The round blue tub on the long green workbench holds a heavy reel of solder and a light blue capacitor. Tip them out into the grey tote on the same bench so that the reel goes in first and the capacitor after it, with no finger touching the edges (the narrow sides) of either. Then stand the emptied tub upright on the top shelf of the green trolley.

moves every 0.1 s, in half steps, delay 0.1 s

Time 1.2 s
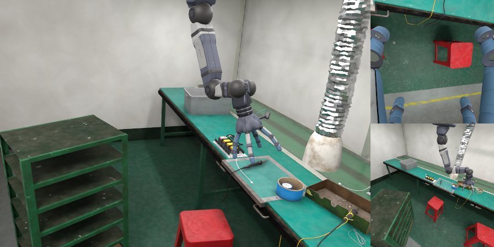C520 R574618510535592481463495407150t500414647i586500647m500586647r414500647e537575574

hold
B502495505
B508484518
B515469534
B520459546
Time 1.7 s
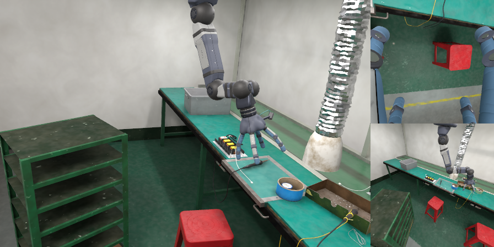C520 R587618507536592483469495405150t500414647i586500647m500586647r414500647e543575571

B522456549
B520461543
B514472530
B506488514
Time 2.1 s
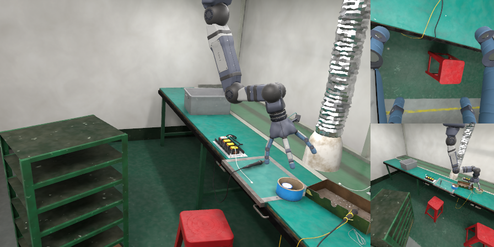C520 R610618503538592488480495402150t500414647i586500647m500586647r414500647e561575561

hold
hold
hold
hold
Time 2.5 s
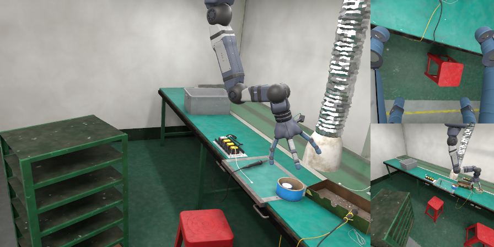C520 R609618504538592488480495402150t500414647i586500647m500586647r414500647e561575561

hold
hold
R505502503499494502500
R517510514495482507500
R534518528491464513500
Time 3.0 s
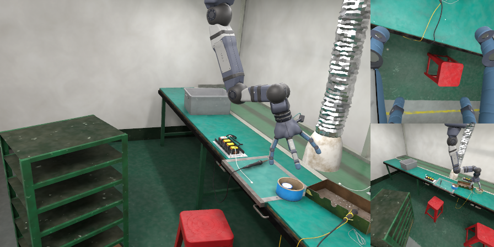C520 R610619505538592488483494402150t500414647i586500647m500586647r414500647e562575562

R549526546486444517500
R563534563482424522500
R573540582480408525500
R578544595476394527500e543490537
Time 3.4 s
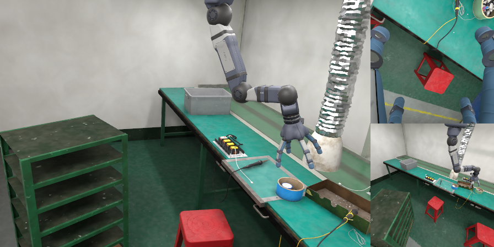C520 R621625516528596493531484406150t500414647i586500647m500586647r414500647e569574566

R577546611475382526500e544490545
R575544624475372526500e544488552
R568544634477370526500
R557542639479370524500
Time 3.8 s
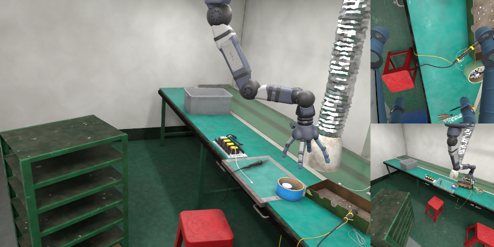C520 R637635540513599493594486470150t500414647i586500647m500586647r414500647e578571577

R544538637481374521500
R531534631482384519500
R520528618486398517500
R513524601490414515500
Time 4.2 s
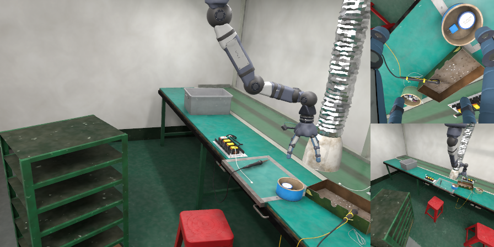C520 R645643569505599486583503556150t500414647i586500647m500586647r414500647e583569591

R507518578493434510500
R501512554495454507500
R499506526498476503500
R502502508
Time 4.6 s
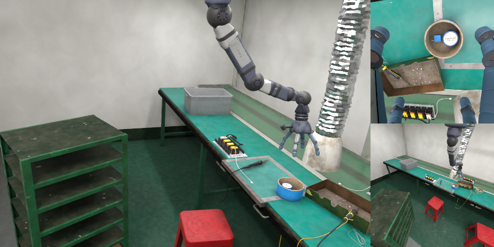C520 R646647584505598483550512586150t500414647i586500647m500586647r414500647e584568597

R500500500
hold
hold
R500502500
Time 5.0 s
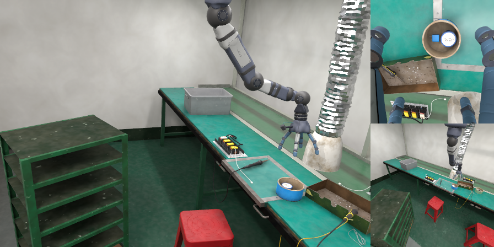C520 R646647584505599483549512586150t500414647i586500647m500586647r414500647e584568596

R500510500e500510500
R498524499e500524500
R498538499e500538500
R500548500e498544499
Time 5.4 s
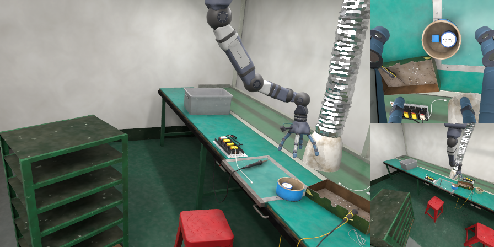C520 R646651584505599484549512586150t500414647i586500647m500586647r414500647e583573596

R500554500e499544497
R500548500e498542499
R501542498e500542500
R502540501e500542500
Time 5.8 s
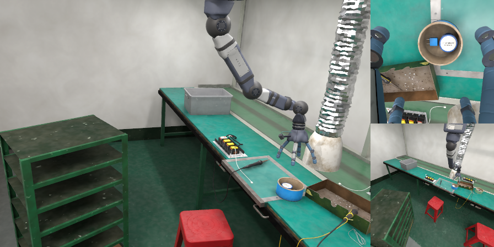C520 R646661584505599483549512586150t500414647i586500647m500586647r414500647e583582596

R500540500e500542500
R500540500e500542500
R500542500e500542500
R500542500e500542500
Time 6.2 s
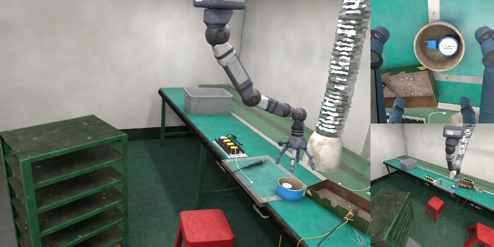C520 R646670584505599484549512586150t500414647i586500647m500586647r414500647e583591596

R500542500e500542500
R500542500e500542500
R500536500e502540501
R500524500e504536505
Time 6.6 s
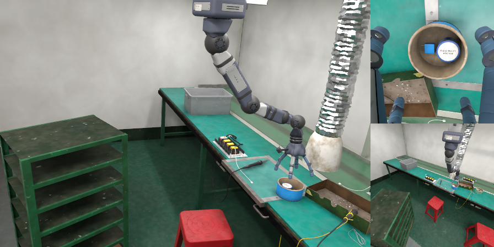C520 R646679584505599484549512586150t500414647i586500647m500586647r414500647e583600596

R502510501
hold
hold
R498502499
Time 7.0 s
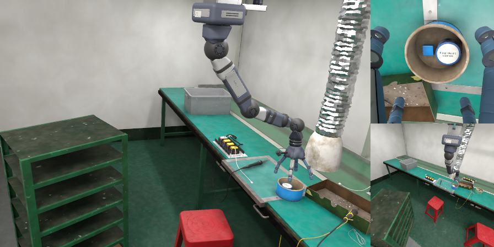C520 R647681584505599484549512586150t500414647i586500647m500586647r414500647e584602597

hold
R498504499
R492516497
R489530495
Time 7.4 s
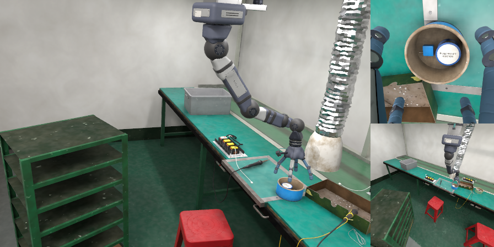C520 R646682584505599484549512586150t500414647i586500647m500586647r414500647e583603596

R489534495
R498530499498498499500
R500536500
R500542500500500500500
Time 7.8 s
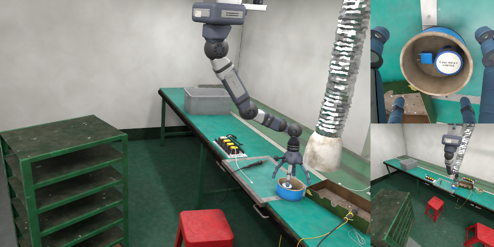C520 R645690583505598483549513586150t500414647i586500647m500586647r414500647e582603595

R500546500
R502542501
R500532500
R500520500
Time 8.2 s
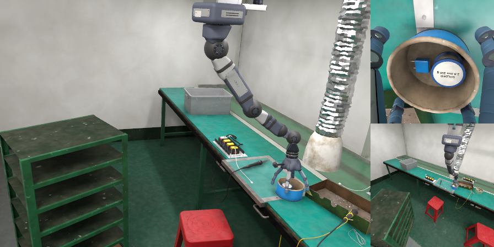C520 R645699583504598483549513586150t500414647i586500647m500586647r414500647e587600594

R500510500
hold
hold
hold
Rt500503500i497500500m500497500r503500500
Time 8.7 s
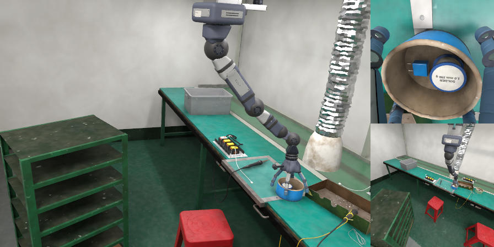C520 R645700583505598483549513586146t500419647i581500647m500581647r419500647e588599594

Rt500505500i495500500m500495500r505500500
hold
Rt500504500i496500500m500496500r504500500
Rt500503500i496500500m500496500r504500500
Rt500503500i496500500m500496500r504500500
Rt500503500i496500500m500496500r504500500
Rt500503500i496500500m500496500r504500500
Rt500503500i496500500m500496500r499500500
R500500500t500503500i496500500m500496500
Rt500503500i496500500m500501500r498500500
Rt500503500i496500500
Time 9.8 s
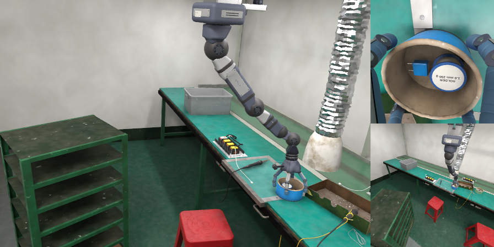C520 R645700583504598483549513586131t500428647i570500647m500574647r422500647e588599594

Rt500503500i496500500
Ri496500500
Rt500502500i496500500
Rt500502500i501500500
hold
Rt500499500i496500500m500496501r504500501
Rt500507501i485500501m500486502r514500503
Rt500514501i476500500m500476502r524500503
Rt500516500i474500499m500475501r525500502
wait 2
Rt500514501
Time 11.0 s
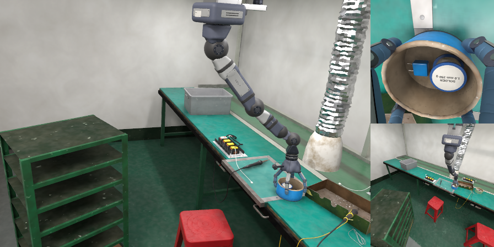C520 R645700583505598483549513586123t500433647i565500647m500572647r427500648e588599593

hold
R500496500e500496500
R500484500e500486500
R502468501e500470500
R502452501e493466500
R500442500e481470499
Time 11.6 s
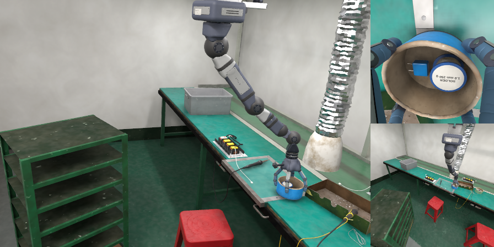C520 R645694583505598483549513586122t500433647i565499647m500571647r427500648e588594594

R500448500r522498502e488466499
R503456499e498460499
R503458499e500460500
R500458500e497462501
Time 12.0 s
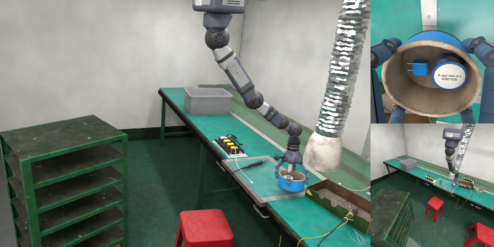C520 R645684583505598483549513586122t500433647i565499647m499571647r427500648e586587594

R500460500e498462499
R500462500e500460500
R500468500e508454498
R502482501e513458499
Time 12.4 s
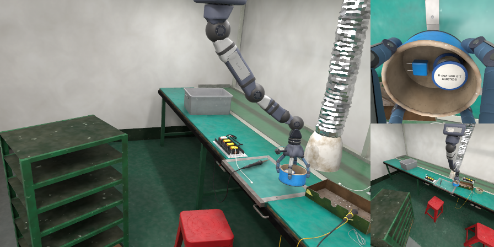C520 R644677583505598483549513586122t500433647i565499647m499571647r427500648e587578594

Re513478499
Ri477501499m502477501r522497502
hold
hold
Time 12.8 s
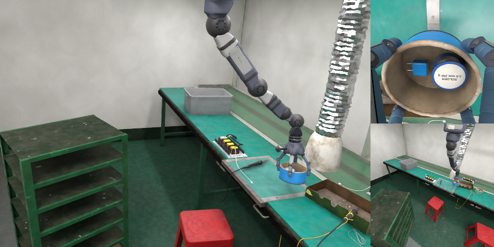C520 R644676583504598483549513586122t500433647i565499647m500571647r427500648e588575594

hold
B500502500
B500505499
B500509498
B500513498
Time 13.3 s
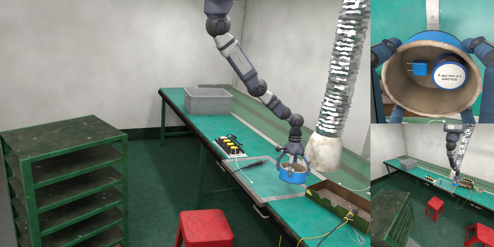C520 R644675584504598483549513586122t500433647i565499647m500571647r427500648e587575595

B501518497
B501522497
B501526496
B501529496
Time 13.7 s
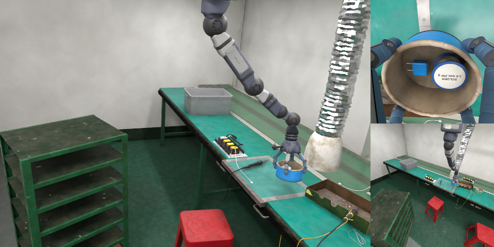C520 R640675590504598483550513586122t500433647i565499647m500571647r427500648e584575603

B501533495
B501537494
B502541493
B502544493
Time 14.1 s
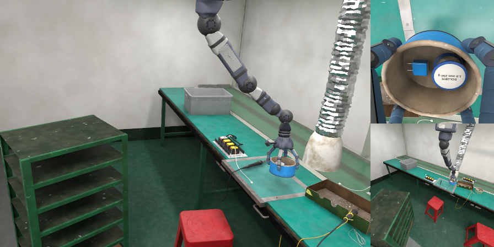C520 R634675602504598483551513585122t500433647i565499647m500571647r427500648e577575616

Rm503478501r522496502 B502548493
B502551492
B502554492
B502556491
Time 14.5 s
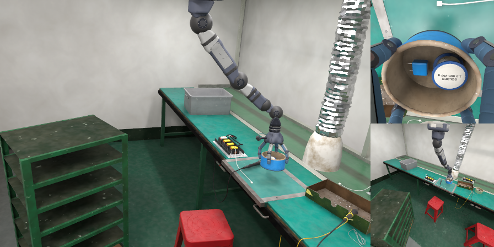C520 R625675619504598483553513584122t500433647i565499647m500571647r427500648e568575634

B502559491
B503562490
B503565490
B503567490
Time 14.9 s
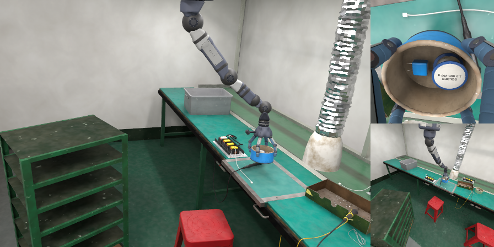C520 R615675639503598483555513582122t500433647i565499647m500571647r427500648e559575657

B502569489
B503570489
B503572489
B503573489
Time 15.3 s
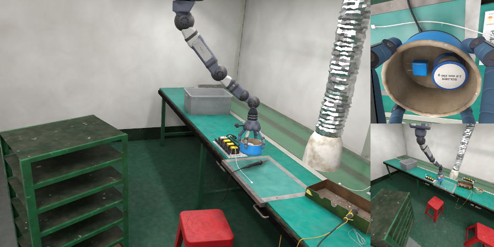C520 R603675667503598482558513580122t500433647i565499647m500571647r427500648e548575684

B503575488
Ri476502499r522495501 B503576488
B503577488
B503577488
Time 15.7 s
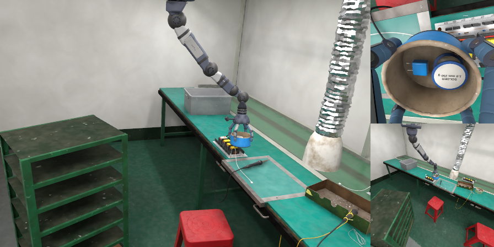C520 R593675690502598482561513578122t500433647i565499647m500571647r427499648e537575712

B504577488
B504577488
B503577488
B503576488
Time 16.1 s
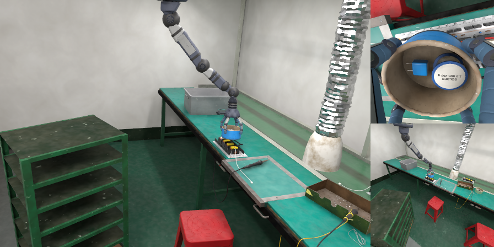C520 R582675718501598482564513576122t500433647i565499647m500571647r427499647e528575742

B503575488
B503575489
B503574489
B503573489
